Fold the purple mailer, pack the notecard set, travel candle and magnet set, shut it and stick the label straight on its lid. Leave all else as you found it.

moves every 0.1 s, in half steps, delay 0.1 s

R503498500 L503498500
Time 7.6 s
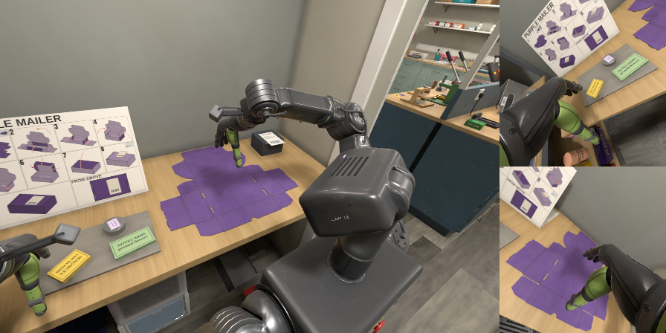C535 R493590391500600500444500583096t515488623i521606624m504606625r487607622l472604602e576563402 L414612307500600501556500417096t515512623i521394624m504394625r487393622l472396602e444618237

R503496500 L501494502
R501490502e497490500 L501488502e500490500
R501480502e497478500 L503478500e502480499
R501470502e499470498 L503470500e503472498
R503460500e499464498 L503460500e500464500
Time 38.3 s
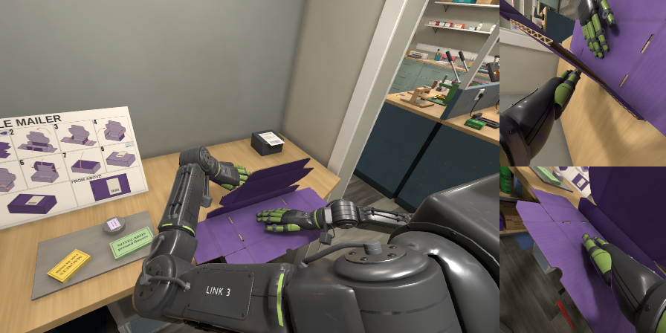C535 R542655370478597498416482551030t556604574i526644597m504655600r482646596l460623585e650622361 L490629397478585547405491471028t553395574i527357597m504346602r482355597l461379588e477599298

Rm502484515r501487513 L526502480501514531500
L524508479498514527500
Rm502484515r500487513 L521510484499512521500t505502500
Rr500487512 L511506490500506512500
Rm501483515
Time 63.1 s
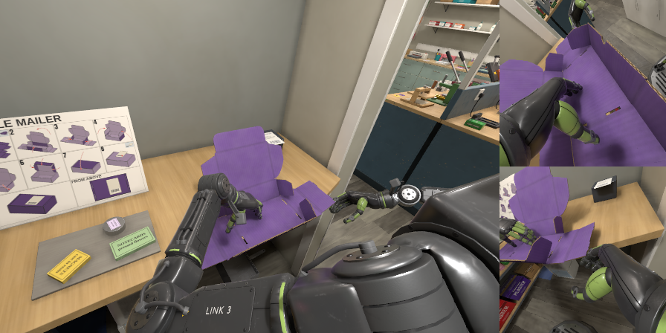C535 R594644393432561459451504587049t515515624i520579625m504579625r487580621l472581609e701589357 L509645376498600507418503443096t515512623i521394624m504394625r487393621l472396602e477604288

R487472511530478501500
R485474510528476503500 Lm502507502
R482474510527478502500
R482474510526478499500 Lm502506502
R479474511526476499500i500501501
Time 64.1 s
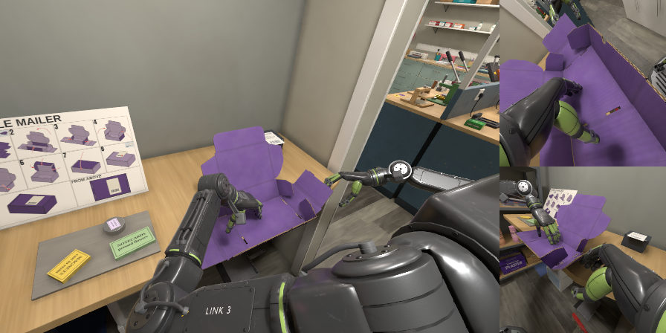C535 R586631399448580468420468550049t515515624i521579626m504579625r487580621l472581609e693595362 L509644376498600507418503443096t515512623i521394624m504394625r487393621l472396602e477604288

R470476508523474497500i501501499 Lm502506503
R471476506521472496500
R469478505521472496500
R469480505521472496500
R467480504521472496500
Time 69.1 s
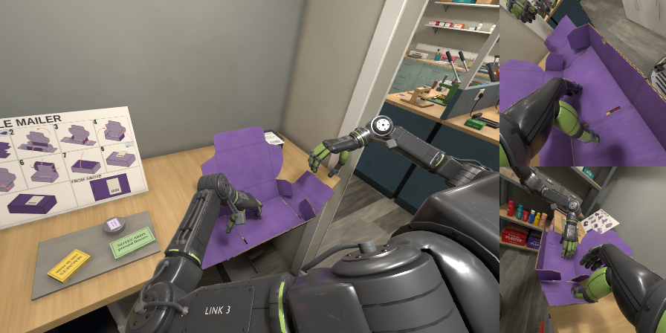C535 R571607403468593481407465490049t515515624i521579625m504579625r487580621l472581609e671592381 L509644376498600507418503443096t515511623i521394624m504394625r487393621l472396602e477603288

R544524512483524501500 Lm501505501
R556528515482530503500
R555528514482530503500
R554528515480528502500
R552528514480528502500
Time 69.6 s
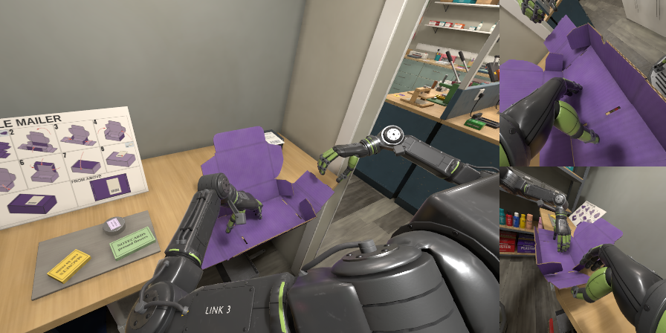C535 R582613406461589476408464514049t515514624i521579625m504579625r487580621l472581609e683592374 L509644376498600507418502443096t515511623i521394624m504394625r487393621l472396602e477603288

R547530511480528502500
R537532508480528502500
R524534503478526501500e528494477
R514534499477524503500e520496482 Lm502505502
R507534497477524503500
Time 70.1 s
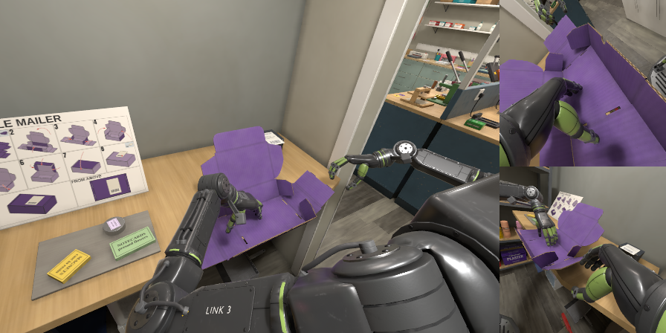C535 R593621409452582470416467544049t515514624i521579625m504579625r487580621l472581609e693591365 L509645376498600507418502443096t515511623i521394624m504394625r487393621l472396602e477604288

R505536496476526502500
R501538494476524502500
R496538491478522501500
R471534483486516501500
R446526473497504501500
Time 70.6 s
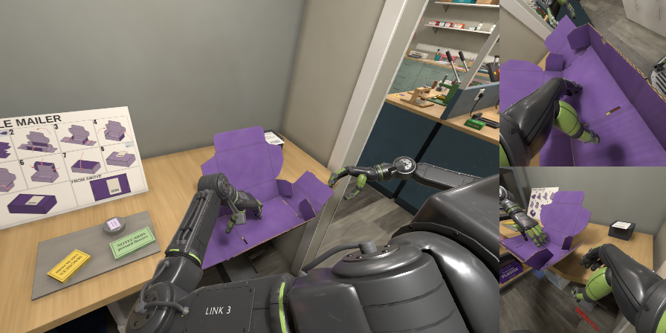C535 R594632407442574464430478568049t515514624i521579625m504579625r487580621l472581609e696592361 L509644376498600507418503443096t515511623i521394624m504394625r487393621l472396602e477604288

R452506479512490500500
R472484493522478499500
R483474501526474499500
R483472501526472499500
R481474500527472497500
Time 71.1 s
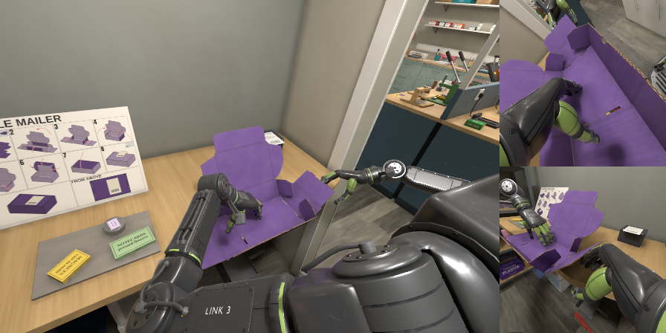C535 R584632404446577467423471557049t515514624i521579625m504579625r487580621l472581609e690597364 L509644376498600507418503443096t515511623i521394624m504394625r487393621l472396602e477604288

R478474498527472497500
R478476498524472498500
R476476497523470497500
R473478498523470497500
R472478497523470497500
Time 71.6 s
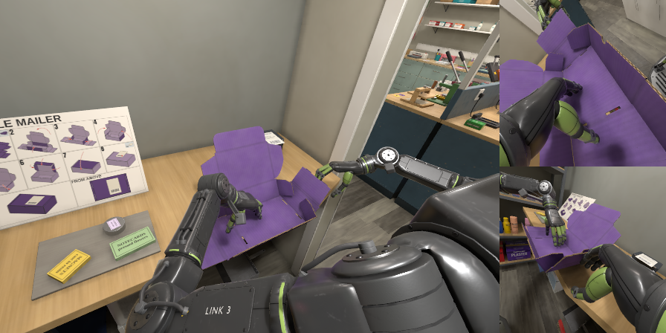C535 R579626404456586473411463526049t515514624i521579625m504579625r487580621l472581609e683598370 L509644376498600507418503443096t515511623i521394624m504394625r487393621l472396602e477604288

R471480494521470496500e463492531
R471480494519470495500
R470482496520468493500
R467484492520468493500
R467486490519468495500 Lt501497500
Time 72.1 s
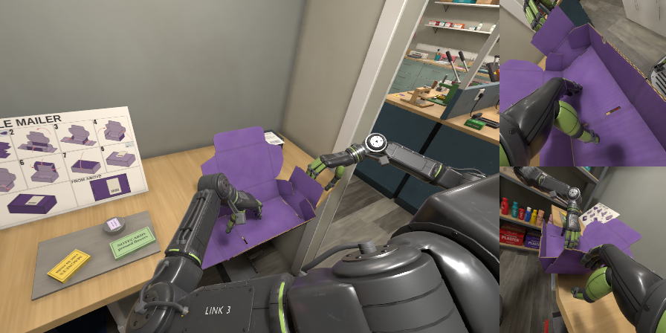C535 R572621404467592480407465492049t515514624i521579625m504579625r487580621l472581609e672596378 L509644376498600507418503443096t515511623i521394624m504394625r487393621l472396602e477604288

R463488488516470496500 Lm501505502
R452490476512478495500
R442496468508486495500m500501500
R446502466
R453508470
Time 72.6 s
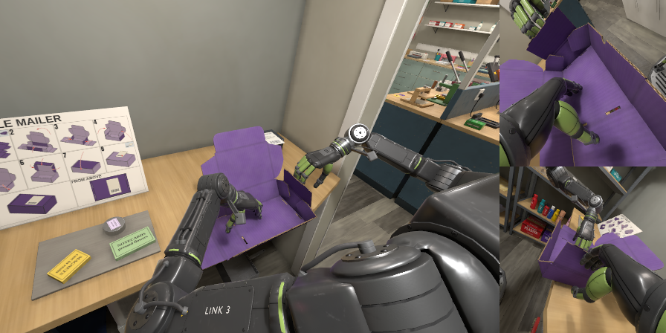C535 R560619399476596485410472466049t515514624i521579625m504578625r487580621l472581609e658595384 L509644376498600507418503443096t515511622i521394624m504393625r487393621l472396602e477604288

R460512474m500503501
R463512476
R477508484m500501500
Ri501505501m500501500
Ri501505501
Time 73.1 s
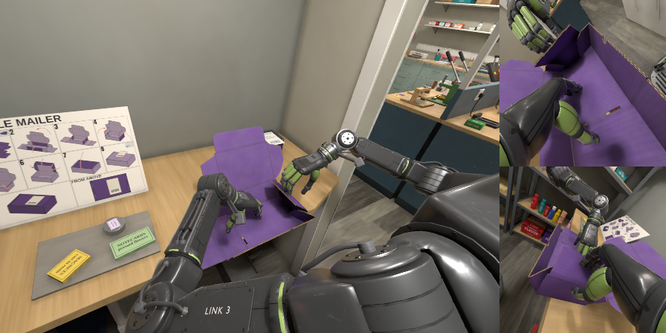C535 R550622393476596485410472466048t515514624i521576625m504579625r487580621l472581609e650597385 L509644376498600507418503443096t515512622i521394624m504393625r487393621l472396602e477604288

R503498502i501506501 Lm501506502
R521488512m500499500
R538476522
R548472529499502502500e539480505 Lm501506501
R551476528496506502500i499501500
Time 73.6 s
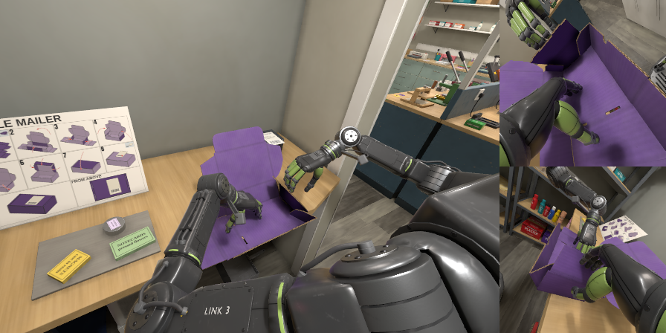C535 R554619396476596485410472466051t515514624i522581626m504580625r487580621l472581609e653596385 L509644376498600507418503443096t515511622i521394624m504393625r487393621l472396602e477604288

R552482526492516502500
R550488522489522503500i499500500
R546486520488524505500i500498500 Lm501506502
R539480516488520505500
R517460507497506501500
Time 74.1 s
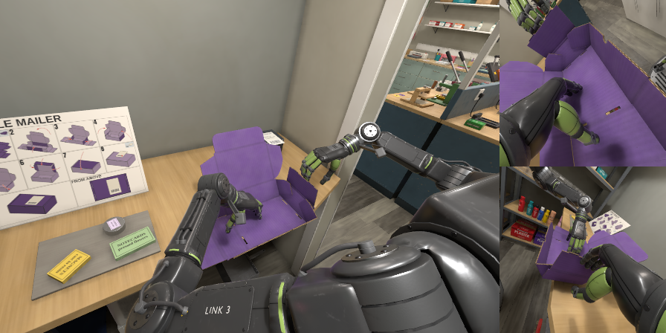C535 R568615402470594482407467482050t515514624i521581626m504579625r487580621l472581609e667594382 L509644376498600507418502443096t515512622i521394624m504393625r487393621l472396602e477604288

R496448500504492498500
R490464497
R495488497 Lm502507502
hold
hold
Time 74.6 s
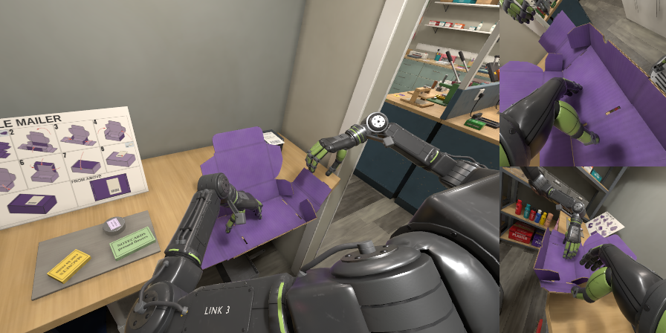C535 R569606403470594482407467482050t515514624i521580626m504579625r487580621l472581609e667591384 L509644376498600507418502443096t515512622i521394624m504393625r487393621l472396602e477604288

hold
hold
R466508487510490492500t500489500i500510499m500511500r500510500l501507500 L489486479496498500500t500480503i500510501m500513500r500511500l500508504
R433518472519482483500t500482500i500517500m500518500r500517500l501513498 L477456468496492500500t500479503i500512501r500513500l500509505
R416520464523480481500r500514500 L465450465499482495500i500513500m499510499r500512500
R417520463523480481500r500508500l500508497 L462466459499472490500t500491500i500512500m500512500r500512500l501507503
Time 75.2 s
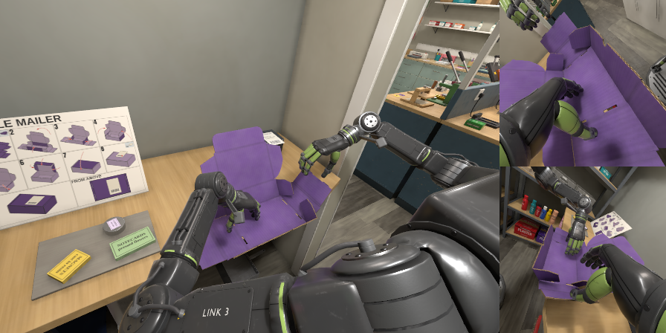C535 R562609401477596486407474474068t515505624i521589626m504589626r487590622l473589609e660590387 L507641373498600505420502441078t515497625i521403626m504405625r487403621l472402606e475601285

R420524462523480481500l499505498 L460482458500468488500t500494499i500513500m500512500r500513500l501508503
R427532466522482483500e412484511 L462490461500468488500t500499499i500501500m500507500r500507500l500508502
R442552473516488489500 L463494464500468488500t500491499i500507500m500503500r500506500l500510501
R458576480509492493500 L465494465499468490500t500498500i500504500m500504500l500502500
R476592486504496498500 L470494464499468490500t500491500i500508500r500503500l500503499
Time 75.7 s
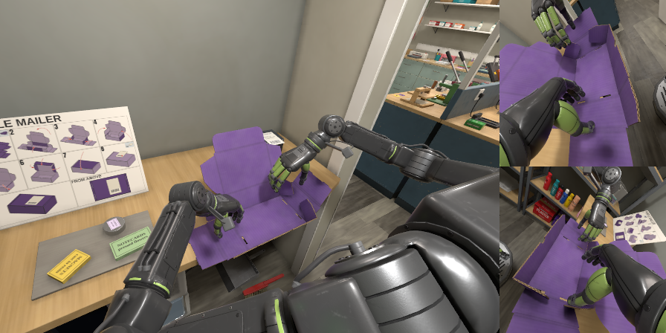C535 R542618393495600502410497456085t515496624i521597626m504597625r487597622l472598606e637587390 L496636363507600506440509420056t515487624i521415625m504417625r487417621l473415610e470595268

R487592490 L479494462501468491500t500502500i500501500
R493582491 L494496459500468493500l500502500
R497566493 L508498458498468492500i500499500
R498548496 L516500458497466493500
R501534498 L518500457497466493500e489426463
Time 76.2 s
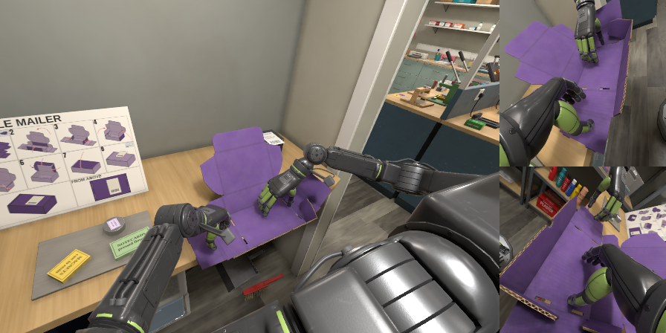C535 R537642390496600504411499454085t515496624i521597626m504597625r487597622l472598606e632597385 L492635352513599508468512406049t515485624i521421625m504421625r487420621l472418609e468583252

R504520500 L518500457497466493500e489418472
Rt499503501 L521502461497468494500
R506520501i500500499 L528502472497468493500
L534502485496466495500
Rt499504501m500502501 L541504506494466499500e526596488
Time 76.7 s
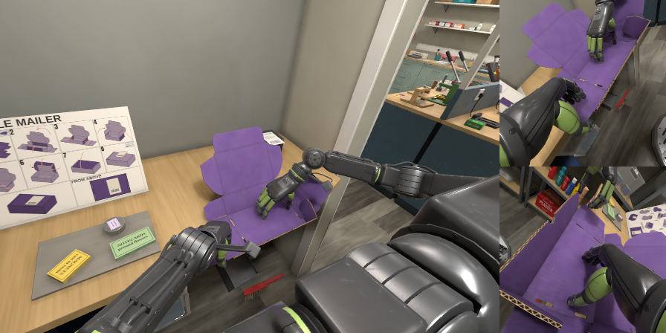C535 R536644390495600504411498454086t515495624i521597626m504596625r487597622l472598606e631598384 L497636342516598510499511401050t515485624i521421625m504421625r487420621l473418609e466565245

L543504525493466500500
Rt499505501m500503501 L516506551494472499500
L483508571494476499500
Rt499505501i500500501 L471510580496478500500
Rm500503501 L480510581495476501500
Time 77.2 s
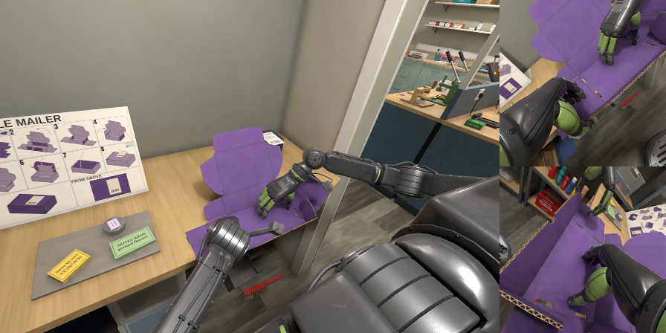C535 R536644390496600505411498454086t515495624i521597625m504596625r487597622l472598606e631598384 L502638350515598509527505404050t515486624i521421625m504421625r487420621l473418609e474595251

Rt499506501 L504510579493476503500
Rm500504501 L531508574493476508500
L556506563492476509500t500498501
L567504547492480509500
Rt499504501i500501500m500502501 L546500525496488507500
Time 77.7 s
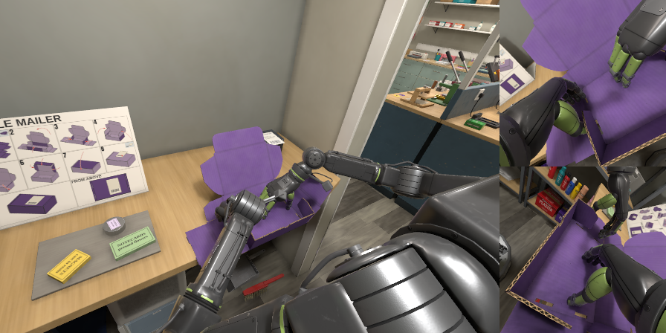C535 R536644390496600505411498454086t516495624i521597626m504596625r487597622l472598606e631598384 L506640370509599506548501412051t514487624i521421625m504421625r487420621l473418609e485614277

Rt499506501i500498500m500499500 L518500506t502499500
R505522499t499510501i500496500m500497500 L503500499
Rt500515501i500493501m500496500
Rt500515501i500494501
Rt500512502i500495501m500498501 Lt501501500
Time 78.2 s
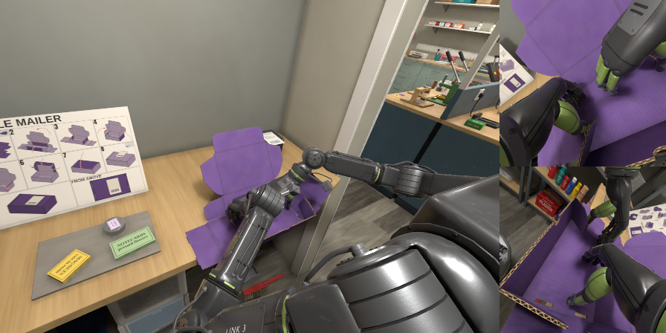C535 R536644390496600505411498454085t516495624i521596626m504596625r487597622l472598606e631598384 L511641373506600504552501415049t515484625i521421625m504421625r487420621l473418609e490618285

Rt500509501i500496500m500499500 L500500500
Rt499507501i500497500 L499500502
Rt499506501i500498501 Lt501501500
Rt499506501i500499501m500500501
Rt499505501m500501501 L502500501t501501500
Rt499504501
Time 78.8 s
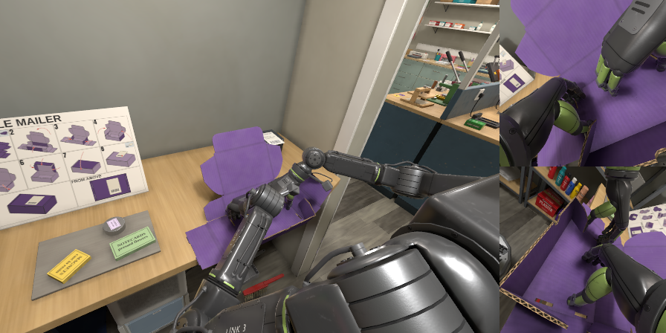C535 R536644390496600504411498454085t516495624i521596626m504595625r487597622l472598606e631598384 L511641373506600504552501415049t515485625i521421625m504421625r487420621l473418609e490617284

Rt499506501 L481498489503500495500t501514499i500488500m500488500r500489500l500492499
Rt500507501i500498500m499500500 L442494468509500485500t501525499i500478500m500479500r500481500l500483496
Rt500510501i500497500m500499500 L419492452515500474500t501525498i500480500m500480500
Ri500496500 L418490447518502469500t500516498r500489500l500491496
Rt499509501i500497500 L428488448518502469500t499503500r500495500l500496498e457430388
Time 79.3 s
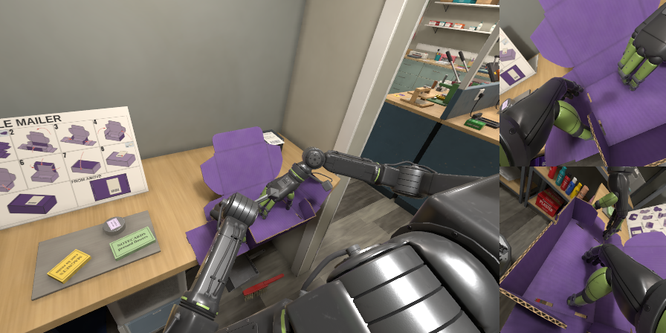C535 R536644390496600504411498454085t516495624i521596626m504595625r487597622l472598606e631598384 L499640367519597512552500415095t516510624i521399626m504400626r487402622l473403606e484613271

Rt499507501i500498500m500500501 L436490451518500469500t499497501r500497500
Rt500506501 L442492461519500467500
Rt500505501i500499501m500501501 L441494474521500468500
L438496507517498475500
L441502549510498483500
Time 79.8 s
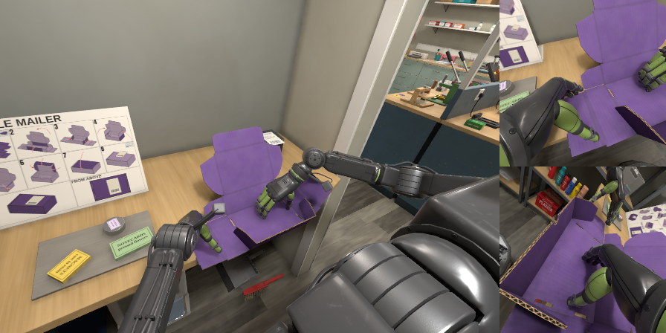C535 R536644390495600505411498454085t515495624i520596626m504595625r487597622l472598606e631598384 L482637357546584528552501414095t515509624i521398626m504399625r487398622l472399604e475594247

Rt500504501i501500500 L461504577508502491500
Rm500501500 L491508583509506496500
Rt500505501 L525508556509512501500
Rt499506501i500499500 L558504511510514506500
L570502467510514506500
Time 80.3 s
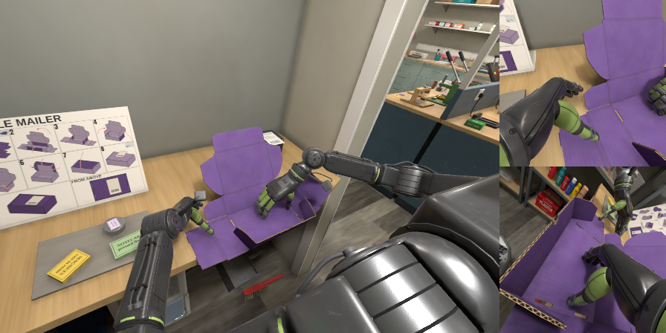C535 R536644390496600504411498454085t516495624i521596626m505595625r487597622l472598606e631598384 L479639373553579532546505412095t515509624i521398626m504399625r487398622l472399604e476602261

L565500434509512505500
Ri500499500 L557500443499502506500
L552496487487488506500i500502500
Rt500505500 L542494520483480513500
Rt500504500i501500500 L531496526482482522500
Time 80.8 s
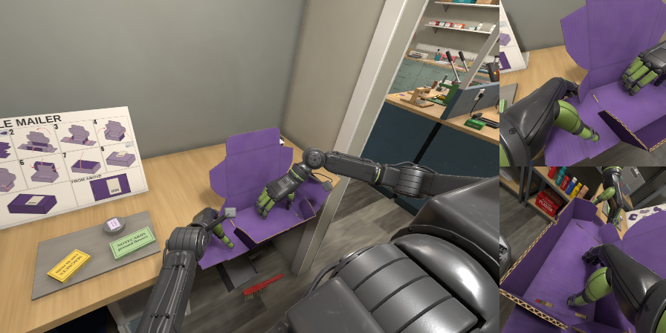C535 R536644390496600504411498454085t515495624i520596625m504595625r487597622l472598606e631598384 L494639364547582531546507411095t515508624i521398625m504399625r487398622l472399604e478601251

L525500520485486529500
L521502512488492532500i501501501
Rt499503501 L522504511488496532500
L526506515490498533500
L538504522492500525500
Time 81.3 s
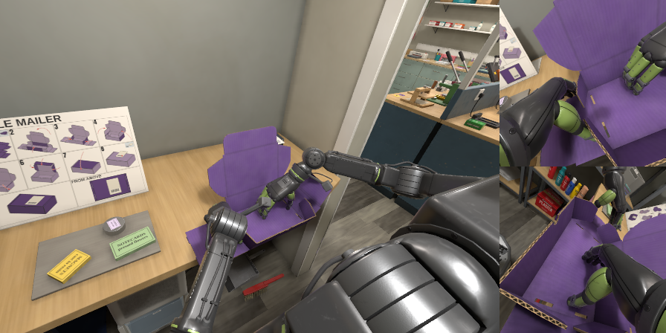C535 R536644390495600504411498454086t516495624i521596625m504595625r487597622l472598606e631598384 L499640368520595524553511416095t515508624i521398625m504399625r487398622l472399604e485612261

Rm500502500 L552502531496500514500i501502500
L562502537
L565502539i503500500
L550500530500502500500
L524500514i501498500
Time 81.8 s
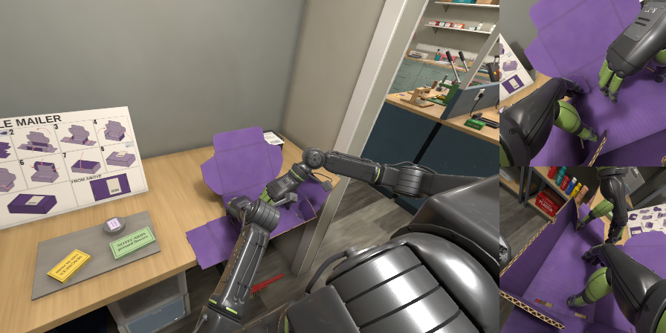C535 R536644390496600504411498454086t515495624i521596625m504596625r487597622l472598606e631598384 L513641376511597523552514416093t514508624i521400626m504399625r487398622l472399604e494621275

L507500504t502501500
hold
L485498491i500499500
L457496475498500496500e465474465
L436494462496500495500i500499499
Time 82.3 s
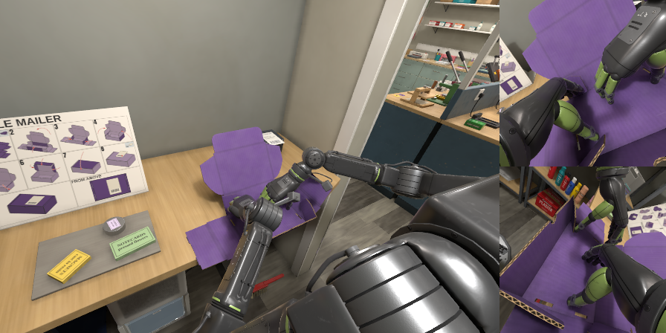C535 R536644390496600504411498454086t515495624i521596625m504596625r487597622l472598606e631598384 L512640375511597523551514415094t516508624i522399626m504399625r487398622l472399604e495622276

L431494459496500495500i499498499
L432494457497500494500t500501500
L432494457497500494500t499500500i499497499
L447494468496500495500
L475496487
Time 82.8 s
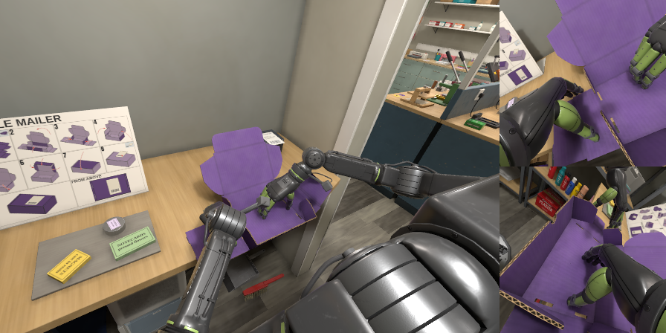C535 R536644390496600504411498454086t516495624i521596625m504596625r487597622l472598606e631598384 L493639364516597519552508415093t515508624i521401626m504399625r487398622l472399604e483610261

hold
hold
hold
hold
L506486494511506490500t500499500i500499499m500501500r500501500
L510470487520510482500t500495501i500498499
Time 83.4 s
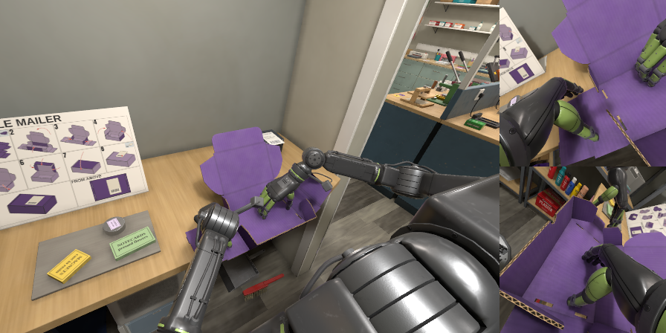C535 R536644390496600504411498454086t515495624i521596625m504596625r487597622l472598606e631598384 L491639363517597519552507415093t515508624i521401626m504399625r487398622l472399604e481608259

L513464482525510478500t500499500i500498499
L512464484525510478500t500494501i500497499m500502500
L511466486523510477500t500502500m500501500
L513466487523510477500t500496501i501496499m500501500e486450457
L513466487523510477500t500503499m500499500e483444462
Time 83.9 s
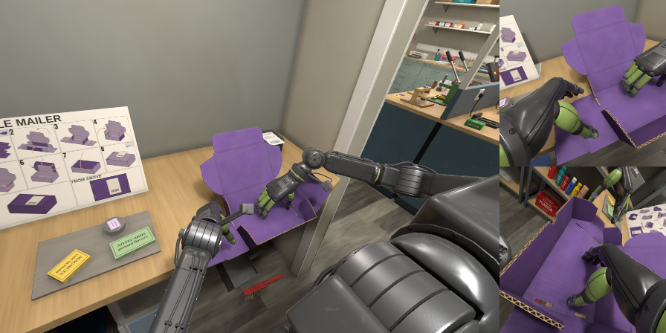C535 R536644390496600504411498454086t515495624i521596625m504596625r487597622l472598606e631598384 L495630360538585535546516413086t515504625i520404627m504400625r487399622l472399604e479598246

L513466487523512477500
L511472490520510482500i500497499
L513476498518508485500e465420505
L514480499515506486500e440374534
L504484498514504485500i500496499
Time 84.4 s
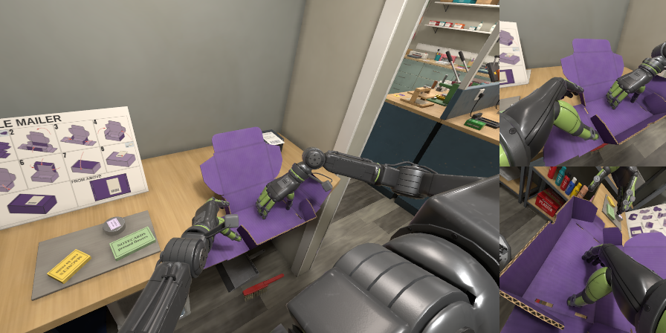C535 R536644390496600504411498454086t515495624i521596625m504596625r487597622l472598606e631598384 L499621357556568546541525413090t515506624i521402627m504400625r487399622l472399604e472581240

L504484498517504482500
L513486501521508480500i500497499
L523496509520510477500i500500499
L525500517522510478500
L524502521523510477500
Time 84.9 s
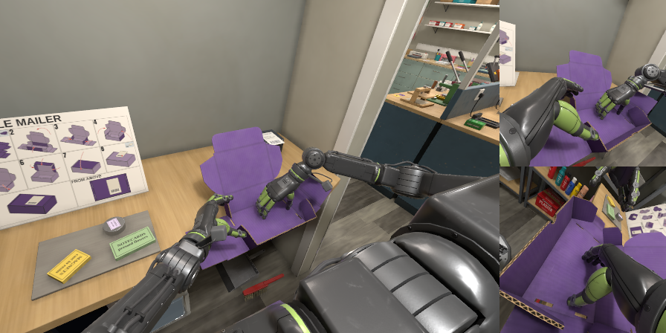C535 R536644390496600504411498454086t515495624i521596625m504596625r487597622l472598606e631598384 L502617358569549552541533415092t515506624i521400626m504400625r487399622l472399604e466569247

L524502521523510477500
L523502523523510477500
L523502523523510477500
L525502524525510478500
L524506521524508484500
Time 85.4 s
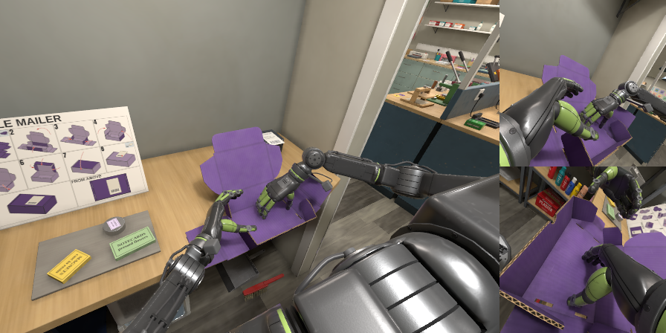C535 R536644390496600504411498454086t515495624i521596625m504596625r487597622l472598606e631598384 L508617363583520553541542419092t515506624i521400625m504400625r487399622l472399604e470587253

L528518516522506494500
L524528510519502507500
L514528508519500511500
L499522509519500511500
L489516519515500509500
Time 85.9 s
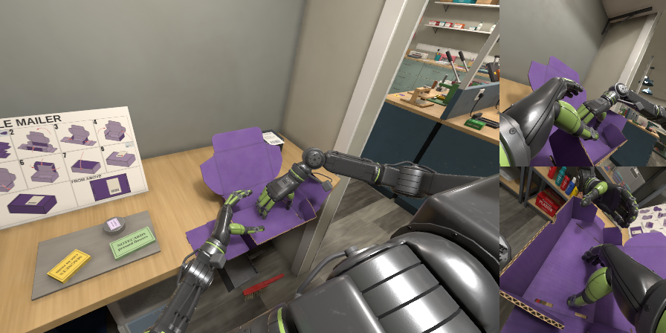C535 R536644390496600504411498454086t515495624i521596625m504596625r487597622l472598606e631598384 L514622367586507551539557427092t515506624i521400625m504400625r487399622l472399604e476601261

L484512528
L483502532490498497500t496504499
L482492534478498487500t495504499
L480482534471500483500
L481482533471500483500t499500500
